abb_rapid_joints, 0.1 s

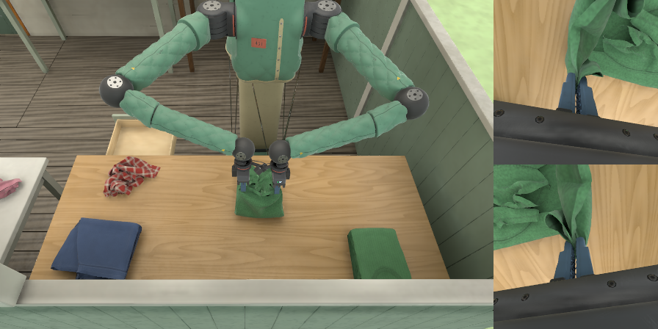R joints 90 41 -108 115 69 -71 -11, 716 -119 995, 21 0 -98, 98 -1 21, 4. L joints 87 31 -103 109 69 -75 -8, 732 19 997, 21 0 -98, -98 0 -21, 4. Torso joints 813. Base. Camera 1387 -121 2116, -57 1 -82, 2 100 1
T_ROB_R: MoveAbsJ [89.6,41.0,-107.5,114.9,69.1,-71.2,-10.7], vmax, fine, tool0;
T_ROB_R: g_MoveTo 4.1;
T_ROB_L: MoveAbsJ [86.6,31.0,-103.2,109.2,69.3,-74.9,-7.6], vmax, fine, tool0;
T_ROB_L: g_MoveTo 4.1;
Set_torso [813.0];
Set_base [0.0,0.0,0.0];

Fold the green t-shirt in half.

T_ROB_R: MoveAbsJ [89.0,42.5,-108.1,120.6,63.2,-72.2,-5.1], vmax, fine, tool0;
T_ROB_R: g_MoveTo 1.1;
T_ROB_L: MoveAbsJ [86.2,32.1,-103.9,114.9,63.8,-75.8,-2.1], vmax, fine, tool0;
T_ROB_L: g_MoveTo 1.4;
